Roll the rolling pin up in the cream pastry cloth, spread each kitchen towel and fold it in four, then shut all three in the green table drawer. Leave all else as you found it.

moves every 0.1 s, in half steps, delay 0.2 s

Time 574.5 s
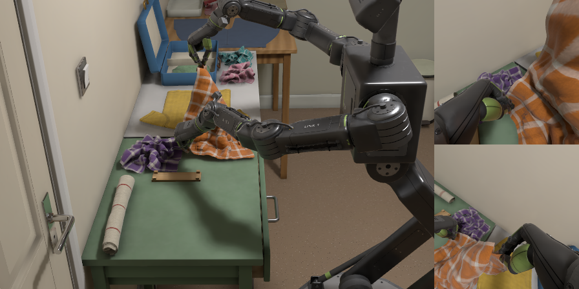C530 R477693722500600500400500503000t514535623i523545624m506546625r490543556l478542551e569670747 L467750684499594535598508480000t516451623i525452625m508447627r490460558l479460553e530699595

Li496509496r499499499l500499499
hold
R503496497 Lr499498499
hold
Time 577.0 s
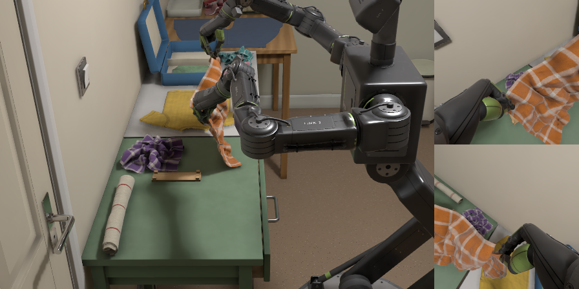C530 R489685719500600500400500499000t514535623i523545624m506546625r490543556l478542551e575669749 L486709653499596527599505484000t515450623i524454624m505447627r490457556l478458551e520677561

R532486458498498496500 L535446423496500493500
R533486451500498494500 L535450420497500492500
R534488447500498494500 L536452418497498492500
R535490443500498494500 L536454416497498492500
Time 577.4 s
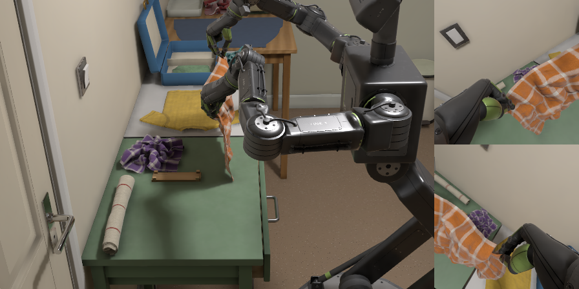C530 R495682712503600500400503498000t514535623i523545624m506546625r490543556l478542551e576667749 L494697637503597524599501485000t515450623i524454624m505447627r490457556l478458551e522671548

R537490441500498494500 L536456416497498492500e528476433
R537492438500498494500t507540478 L535460414497498492500i493517491
R535494434500498494500 L535466414497500492500
R535494428500498494500 L536474413497500492500
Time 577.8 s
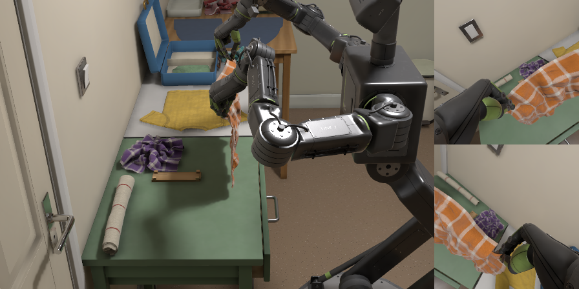C530 R503680699507600500400507496000t514535623i523545624m506546625r490543556l478542551e573666748 L501688619507597522599495487000t515450623i524454624m505447627r490457556l478458551e527666533

R535496423498498493500i493482490 L536482410497500494500i493518490
R536498418498498493500e461478477 L537488409497500494500
R537500414500498494500e455472469 L537494409498500493500
R537502411500498494500t507541478 L537496409498500493500
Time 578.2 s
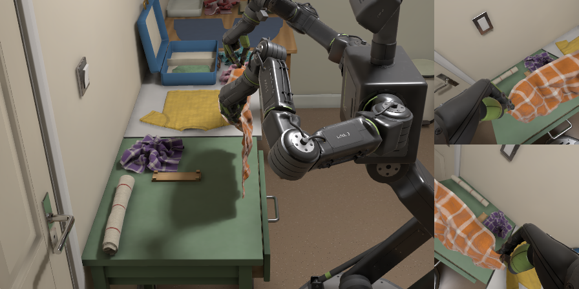C530 R511680684511599500401511495000t514535623i523545624m506546625r490543556l478542551e567663745 L509683599512597520599491488000t515450623i524454624m505447627r490457556l478458551e536665518

R537502411500498494500 L539498407497500494500t505467480i494516492m499522486
R537502411500500494500 L539498407497500494500t504474486i495512494m499518489r500499499l500499499
R537502411500500494500 L539498410498498493500t502482491i496509496m500515492
R537502414500500494500e449466440 L537500411498498493500t502485493i497508497m500513493
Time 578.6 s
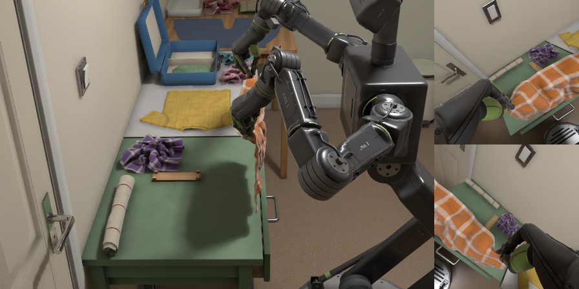C530 R519681665515599500401515494000t514536624i523545624m506546625r490543556l478542551e556657737 L517683579516597519598486488000t515450623i524453625m505447627r490457556l478458551e551668503

R535502420497498494500e466456446 L535500417497500494500
R532502428498498496500e475454448 L531498427l500501501
R527500443498500496500e478466454 L527498443498500496500r500500501
R522500457498500496500 L522498454498500496500
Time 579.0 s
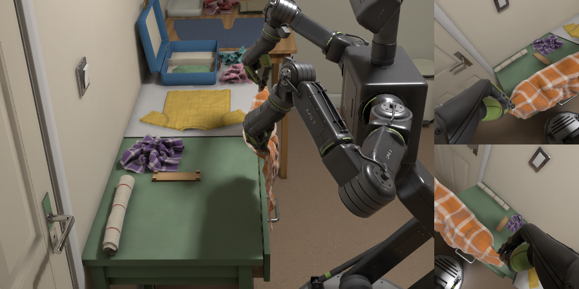C530 R526681646519598500402519493000t516537623i524546624m505541623r490543556l478542551e546649724 L525683560520596518598482489000t517450623i526452625m508447627r490456555l478457550e570670492

R512500473 L513496469l501500500
R508500483 L508496483499500499500
L506498494
R503498500
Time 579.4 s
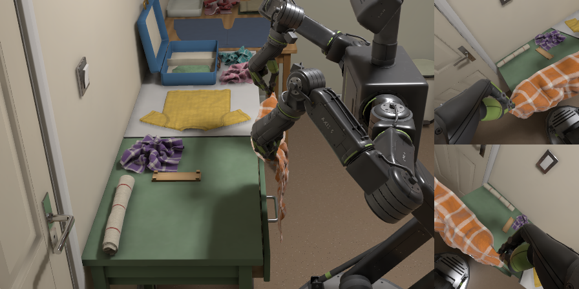C530 R530682637521598500402521493000t516537623i524546624m505541623r490543556l478542551e541644716 L529683550521596518597480489000t518450623i526452625m508446628r490457556l478458551e582671488

hold
hold
hold
R503498503
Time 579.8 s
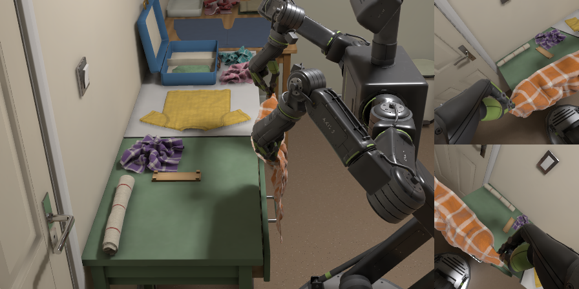C530 R530682637521598500402521493000t516537623i524546624m505541623r490543556l478542551e541644714 L529683550522596517597480489000t518450623i526452625m508446628r490457556l478458551e583671488

R503500506 L502498504
hold
hold
hold
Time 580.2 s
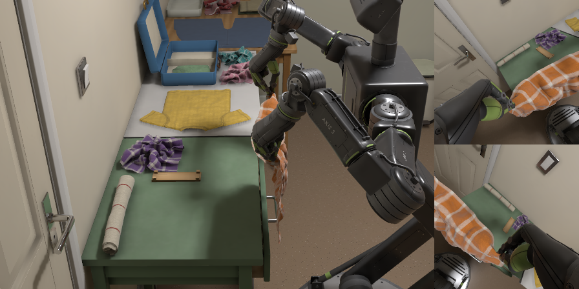C530 R531682637521598500402521493000t516537623i524546624m505541623r490543556l478542551e541644715 L529683550522596518597480489000t518450623i526452625m508446628r490457556l478458551e583671488

hold
hold
hold
hold
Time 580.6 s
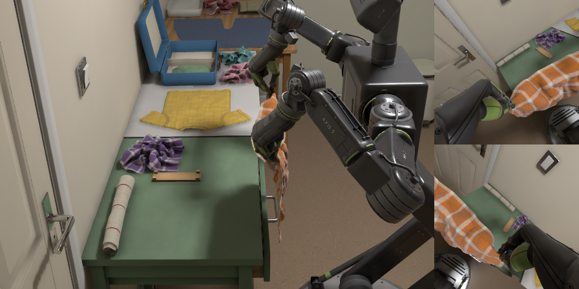C530 R531682637521598500402521493000t516537623i524546624m505541623r490543556l478542551e541644715 L529683550522596517597480489000t517450623i526452625m508446628r490457556l478458551e583671488

hold
hold
hold
hold
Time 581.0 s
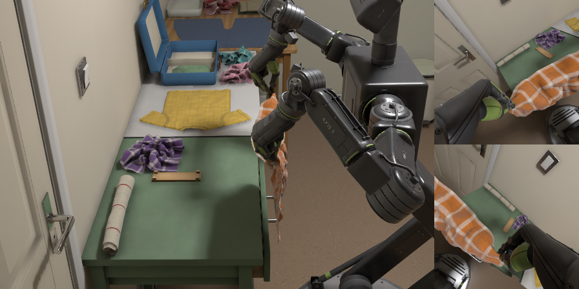C530 R531682637521598500402521493000t516537623i524546624m505541623r490543556l478542551e541644715 L529683550522596517597480489000t517450623i526452625m508446628r490457556l478458551e583671488

hold
hold
hold
hold
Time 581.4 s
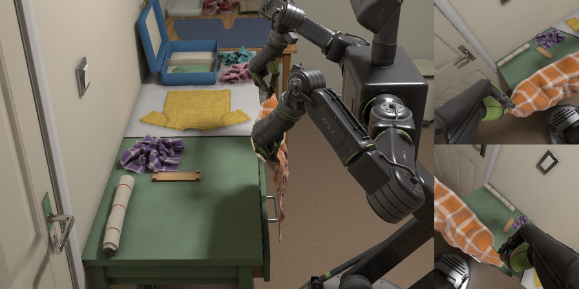C530 R531682637521598500402521493000t516537623i524546624m505541623r490543556l478542551e541644715 L529683550522596517597480489000t517450623i526452625m508446628r490457556l478458551e583671488

R507506504 L509504503496500502500
R513514504 L514512502492502503500
R521526504500500503500 L521524501486502503500
R527540504500500506500 L525536499482504505500
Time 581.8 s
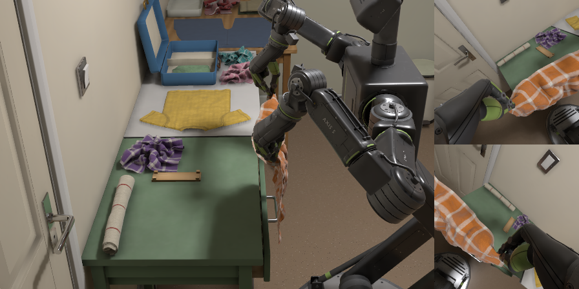C530 R531683637521598500402521493000t516537623i524546624m505541623r490543556l478542551e541644715 L530684550521596516597480489000t517450623i526452625m508446628r490457556l478458551e583671487

R526556502 L525552499482504505500
R520570502500500503500 L520566500485502505500
R507578504500500503500 L508574500490502504500
R493578504 L494578500494502503500
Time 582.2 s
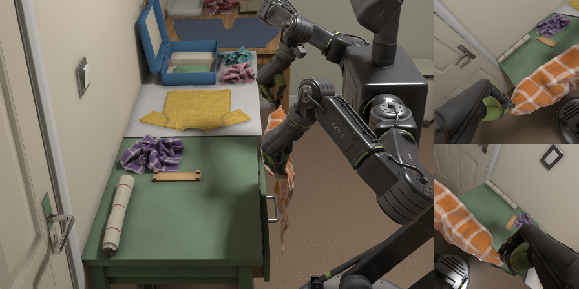C530 R536694637518598500402518493000t516537623i524546624m505541623r490543556l478542551e540647715 L534694549518598503598482489000t517450623i526452625m508447627r490457556l478458551e588671487

R476574502499502504500 L476574502497500503500t500482492i494510496m497515492
R460568504499502507500 L460568504500500506500t501478489i494512494m497517490
R446560504499500507500 L446560504500500508500t502474486i494515493m496519489
R435554504500500508500e497538509 L436552503499500510500t503471483i493515492m498521487
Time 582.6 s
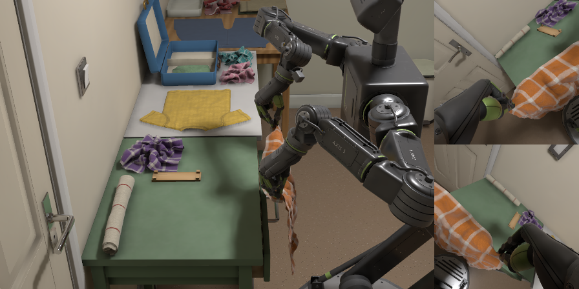C530 R533711637516599500401516494000t516537624i524546624m505541623r490543556l478542551e536656715 L531711549516599499598484489000t517450623i525452625m508447627r490457556l478458551e593673486

R429552505500500511500t506532480m499495496e499530504 L431550503500500511500t505467480i493515492m498522486
R429550505500500511500t506529482 L429550502500500511500t505464477i493519490m498524484
R429548505500500511500 L429548502500500511500i493517491e458520510
R427546505500500511500 L428546503500498511500i493518490e456518511
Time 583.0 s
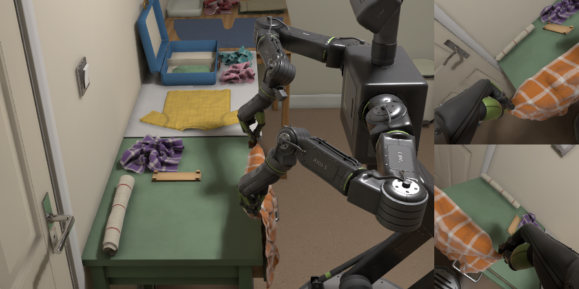C530 R518723638510600500401510493000t514547621i525547625m504534617r490543556l478542551e536665717 L517723549510600500599490489000t515449623i524454624m506447627r490457556l478458551e586676487

R428546503499500510500 L428546503500498511500
R428548503499500510500 L428546503500500511500
R429548505499502513500 L429546502499500513500
R427546505499502513500e493526485 L428546500499500513500
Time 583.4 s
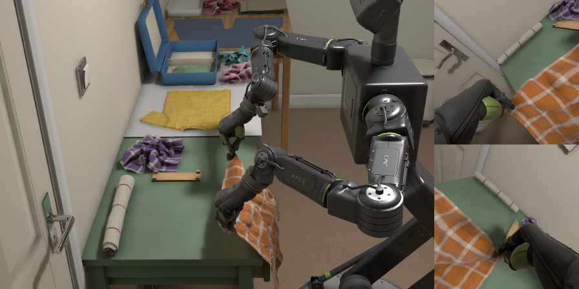C530 R502734638503600500400503493000t514547621i525547625m504534617r490543556l478542551e535672716 L500734549503600500599497489000t515449623i524454624m506447627r490457556l478458551e577681489

R427544505500500511500 L426546502499500510500
R425542503500500511500 L425542503499500510500
R425542503499500510500 L425540503500498511500
R422538503499500510500e491524478 L424538502500498511500
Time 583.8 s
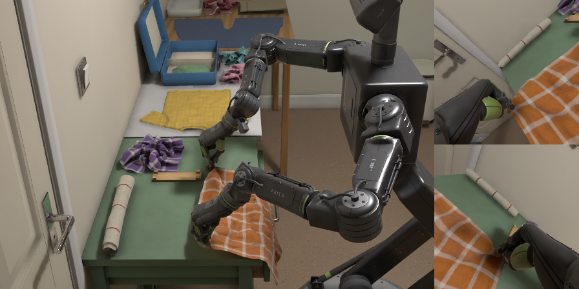C530 R486745639495600501400495493000t514547621i525547625m504534617r490543556l478542551e533678713 L484745550496600500599504489000t515449623i523454624m505447627r490457556l478458551e568688494

R421534505499502513500e488524469 L421534502500500511500
R422530503499502513500e488524466 L422530503500500511500
R434528503499500510500 L431526503500500511500
R442522503499500507500 L442522503500500508500
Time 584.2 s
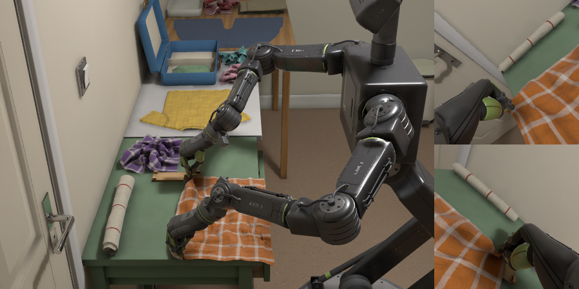C530 R468754639488599501401488493000t514547620i525548625m504534617r490543556l478542551e531684708 L466754550488599500599512489000t515449623i523454624m505447627r490457556l478458551e558694500

R459514502500500506500 L460514501500498506500
R476506502 L476506502499498504500
R490502502 L490500502t505467480i494516491m498523486
L499498501500500503500t504474486i495513494m499519489r500500499
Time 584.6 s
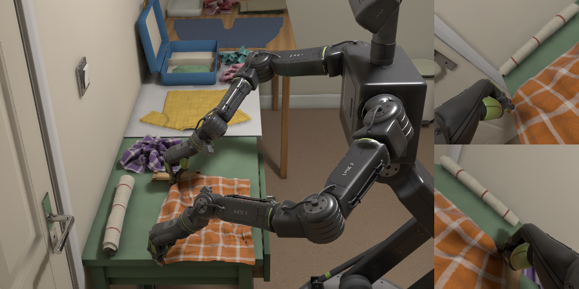C530 R457759639484599501402484493000t514547620i525547625m504534617r490543556l478542551e529689702 L455759550484599500598516489000t515449623i523454624m505447627r490457556l478458551e551699507

R501498501499500501500 L501496501t502482491i496509496m499515492r500499498l500499499
Lt502485494i497508497m499514493r500500499l500500499
Li497510496
Lt502485493l501500501
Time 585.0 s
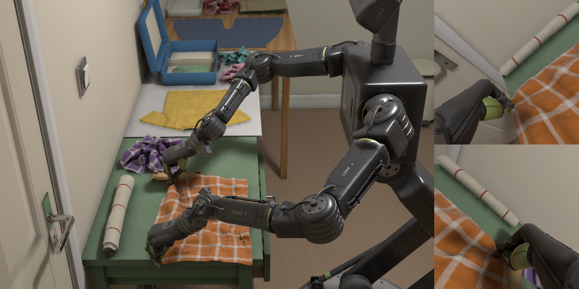C530 R456760639483599501402483493000t514547620i525547625m504534617r490543556l478542551e529689701 L454760550483598500598517489000t516449623i523451625m507446628r490456555l478457550e551700508

Lt503484493r500500501
Li496509496
hold
Rt506526484i492482490m500497497 Lt502488495i496507497m504509495
Rt503509495i498498499m501512504r500499502l501499502 Lt501504500i499497500m504498498r500502503l500501501
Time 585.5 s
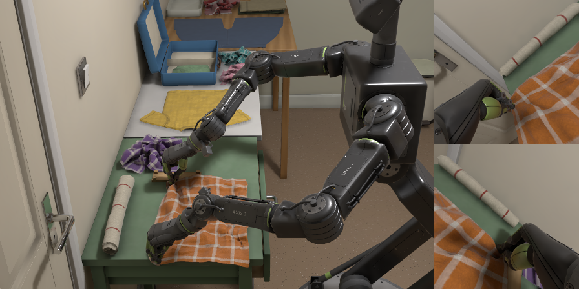C530 R456760639483599501402483493000t514547620i525547625m504534617r490543556l478542551e529689701 L454760550482598500598517489000t514448623i525453625m502451626r490457556l478458551e551700508

Rt501484503i500516501m503534509r500498506l500499504 Lt500525503i500481502m503482500r500504505l501502505
Rt501469504i501528501m502536508r500498509l501498507 Lt498537503i501474501m501474500r500502508
Rt499462506i499523500m501531508 Lt499540503i500478501m501476500r500501506
Rt499478502i498515498m500517501r500500504l501499504 Li499486499r500500504l500500502
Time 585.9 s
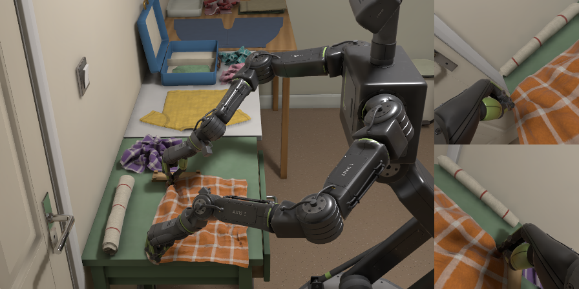C530 R456760639483599501402483493000t516550618i525553626m505541617r490541559l478541553e529689701 L454760550482598500598517489000t516447621i524449625m505446625r490459559l478459553e551700508

Rt500494500i498505499l500500502 Lt500506499m500497499r500500502
Rt500501500l500500501 Lt500499500l500500502
Lm500501500r500500501
Ri500499500
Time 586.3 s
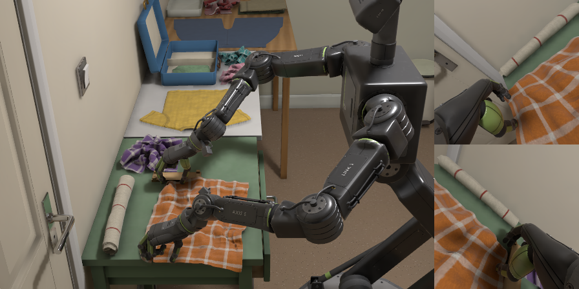C530 R456760639483599501402483493046t515515624i524577625m506575625r490540566l479539559e529689701 L454760550482598500598517489047t515485624i524424625m506422625r490460565l479460557e551700508

Ll500501501
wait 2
L501496501l500501501
R503496500
hold
R501494501 L501494501
R501488501 L501486501
R500476503 L500472503
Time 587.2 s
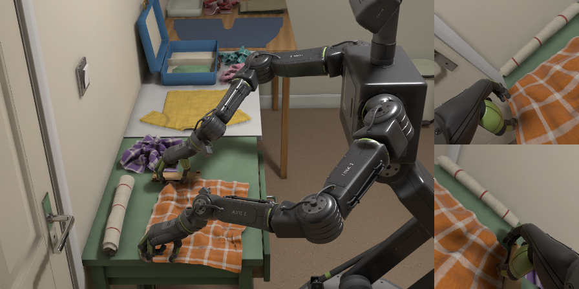C530 R456759639483599501402483493045t515517624i523577625m506577625r490540566l479539560e529689701 L454759550482598500598517489045t515483624i524423625m506423625r490460566l478461559e551700508

R500460503 L500454503
R500448503e497468506 L499446504499502499500e493472496
R504448498500496500500e496462504 L499450507497508500500
R510458493499488499500e499474507 L499460513497516500500
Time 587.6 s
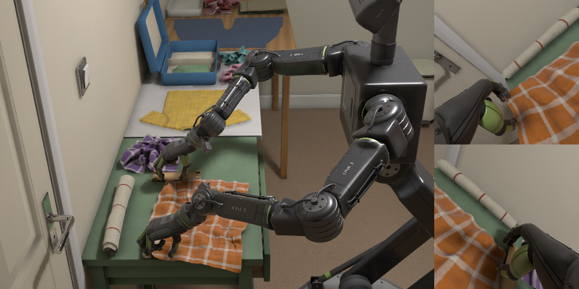C530 R456755639483599501402483493045t515517624i523577625m506577625r490540566l479539560e529687702 L454754550482598500598518489045t515483624i524423625m506423625r490460566l478461559e551697507

R518474487500478497500e505482515 L501476523496524502500
R525484482501470496500 L501488528493532502500
R531494479500466494500 L502496532492536500500
R532496478500466494500 L501494531493536502500
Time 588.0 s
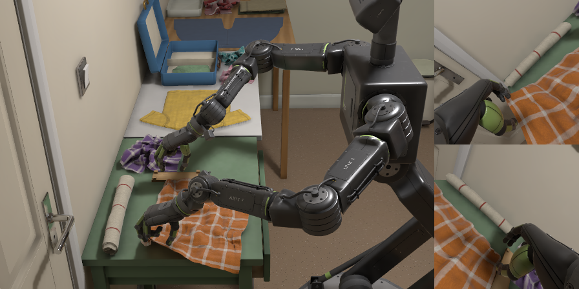C530 R457746637484599499403484484045t515517624i523577625m506577625r490540566l479539560e529681705 L453746553482598500596518478045t515483624i524423625m506423625r490460566l478461559e550693506

R532498478500466494500 L502498532493536502500
R532496478500464494500 L504498531493536502500
R533498477501464493500 L502496532493538502500
R533498477501464493500e496478493 L502496532493538502500
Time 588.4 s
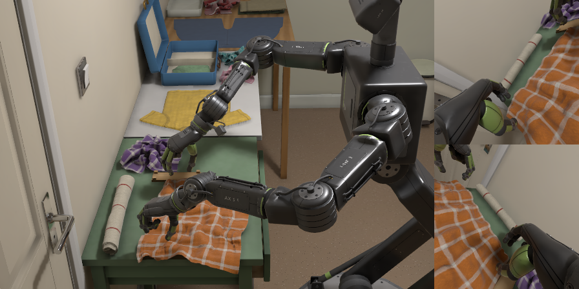C530 R464746632489599496409488460045t515517624i523577625m506577625r490540566l479539560e530678708 L453746559481598499586516452045t515483624i524423625m506423625r490460566l478461559e547691508

R532498475500464494500 L504496531493538502500
R532496475500466494500 L504498531492538500500
R533498477500466494500 L502498530492536500500
R533498477500464494500 L502496532493536502500
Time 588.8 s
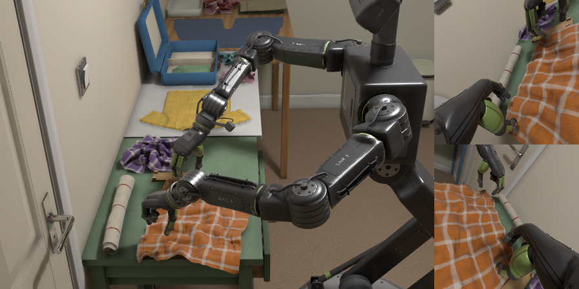C530 R471746627495600494423493437045t515517624i523577625m506577625r490540566l479539560e530674707 L453745566480598500569514429045t515483624i524423625m506423625r490460566l478461559e544692511

R533498477500464494500 L502496532493538502500
R533496477500464494500 L502498532493538502500
R533498477501464493500 L504498531492536503500e473498535
R533498477501464493500 L504498531490536502500
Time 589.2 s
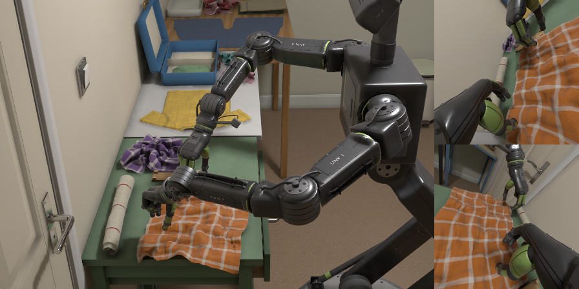C530 R478746621501600494442496419045t515517624i523577625m506577625r490540566l479539560e529675706 L453745573479598500546510412045t515483624i524423625m506423625r490460566l478461559e539693517

R533496477500464494500 L501494531492538500500
R533498477500464494500 L502498532493536502500
R533498477500464494500 L502504535493530502500
R533498477500466494500e491516469 L502512538496524502500
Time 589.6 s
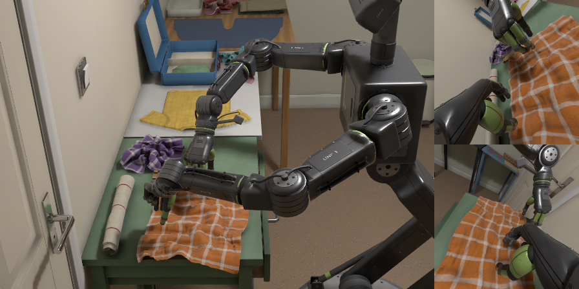C530 R485745616507600496465498406045t515517624i523577625m506577625r490540566l479539560e528680703 L453745579478598500520504402045t515483624i524423625m506423625r490460566l478461559e534693525

R536502474500470494500e492510470 L501522545497514500500
R538508472500476497500 L503532549497506500500
R539516471501486499500 L501536551
R543522466501494499500 L501532545
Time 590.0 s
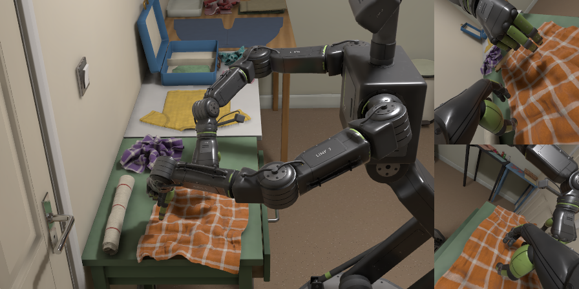C530 R492746610513599498490499400045t515517624i523577625m506577625r490540566l479539560e527683697 L453748588478597501502501400045t515483624i524423625m506423625r490460566l478461559e529694534

R546528466500498500500 L502524532
R546528466 L502512521
R544526468 L503504508
R538524472
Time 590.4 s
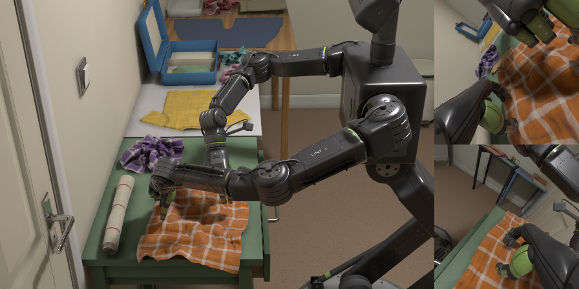C530 R501751603514599500497500400045t515517624i523577625m506577625r490540566l479539560e526686693 L453756597478597500501500400045t515483624i524423625m506423625r490460566l478461559e528698541

R528516480e497504483
R517508488e498500490
R508502497e500500497
hold
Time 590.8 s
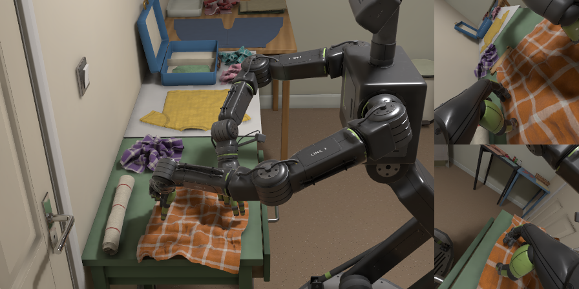C530 R509756597514599500497500400045t515517624i523577625m506577625r490540566l479539560e526688690 L453757598478597500501500400045t515483624i524423625m506423625r490460566l478461559e528698542

hold
hold
R500498497 L499500501
R500504489 L489504506
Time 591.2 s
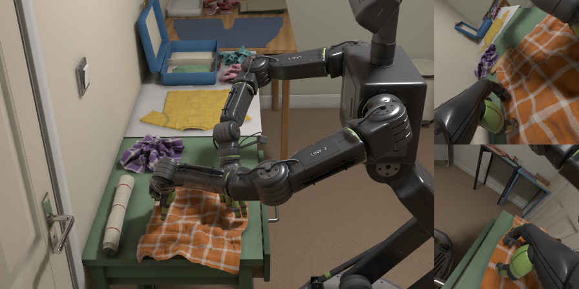C530 R510757597513599499497500400045t515517624i523577625m506577625r490540566l479539560e526687689 L453757598478597500501500400045t515483624i524423625m506423625r490460566l478461559e528698542

R501508482 L485510507
R500510480 L490514504
R500510483 L499516501
R501514490 L503514500
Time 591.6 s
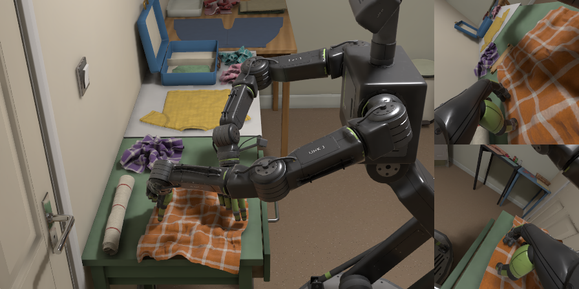C530 R509758594514599500497500400045t515517624i523577625m506577625r490540566l479539560e525689687 L450759599478597500501500400045t515483624i524423625m506423625r490460566l478461559e526698547

R503516500 L501512499
R503516503 L501512499
R500512503 L501510499
R501512501 L501508499
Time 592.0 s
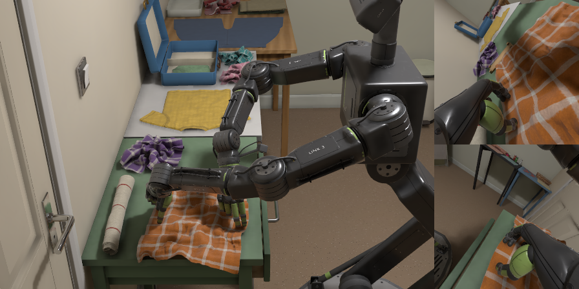C530 R510761592513599499497500400045t515517624i523577625m506577625r490540566l479539560e525691684 L450760599477597501501501400045t515483624i524424625m506423625r490460566l478461559e526700549

Rm500501501
hold
R502508504 Li500499501
Rt499502500m499502502
hold
Rm499502502 Li500498501
Rm499503502
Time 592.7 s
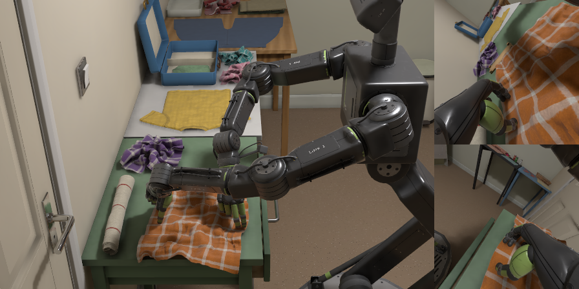C530 R509762591513599499497499400045t515516624i523577625m507576625r490540566l479539560e526692684 L450760600478597501501502400045t515483624i524424625m506423625r490460566l478461559e526700550

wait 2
Rt500505500i500496500m500496501 Lt500495500i500505500m500505500
Li500506500
Rt500505500i500496500m500495500 Lt500495500i500506500m500505500
Rt500504500i500496500m500495500 Lt500496500i500506499m500505500
Rt500504500i500496500m500495500 Lt500496500i500507499m500505500
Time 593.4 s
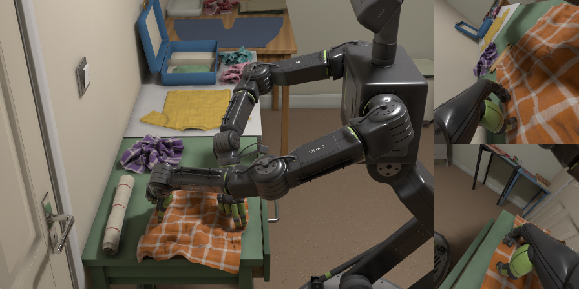C530 R509762591513599498497499400039t515519624i523574625m507574625r490540566l479539560e526692684 L450760600478597502501502400038t515480624i523426626m506427625r490460566l478461559e526700550

Rt499504500i500496500m500496500 Lt500496500m500505500
Rt499505500i500496500m500496500 Lt500496500i500505500m500505500
Rt499505500i500496500m500496501 Lt500496500i500505500m500505500
Rt499506500i500496500m500496501 Lt500495500m500505500
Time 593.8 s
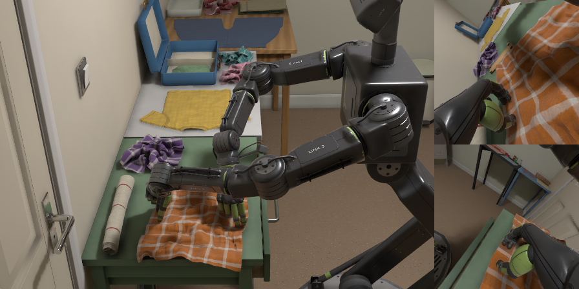C530 R509762592513599499497499400032t516522625i523569625m507568625r490540566l479539560e526692684 L450760600478597501501502400029t515475624i524430625m506433625r490460566l478461559e526700550

Rt499506499i500496500m500496500 Lt500495500i500503500m500505500
Rt499506499i500496500m500496500 Lt500496500i500501500m500505500
Rt500506499i500496500m500496500 Lt500496500m500505500
Rt500504500i500496500m500497501 Lt499495500i500501500m500505500
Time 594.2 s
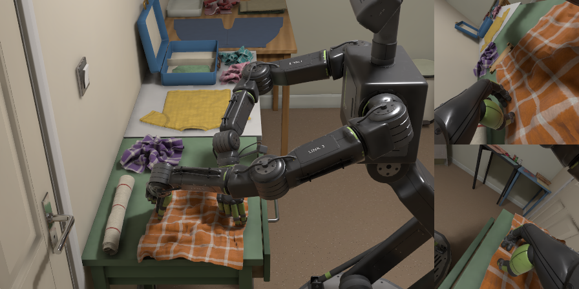C530 R509762592513599499497499400022t515526625i523564625m507563625r490540566l479539560e526692684 L450760600478597501501502400019t515469625i523431626m506439625r490460566l478461559e526700550

Rt500503500i500495500m500497501 Lm500505500
Rt500504500i500495500m500497501 Lt500495500m500505500
Ri500495500m500496501 Lt500495500m500505500
Rt499505500i500495500m500496501 Lt500495500m500505500
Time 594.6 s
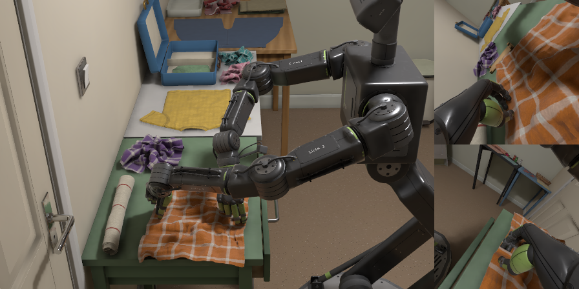C530 R509762592513599499497499400013t515530624i523558625m507558624r490540566l479539560e526692684 L450760600478597501501502400011t515464625i523430626m506446625r490460566l478461559e526700550

Rt499505500i500494500m500499501 Lt500495500m500505500
Rt499501500i500493499m500502501 Lt500494500
Rt500503499m499500500 Lt500494499
Rt501516495i498492497m499493498r500500499l500500499 Lt500492498i500503499m500504498
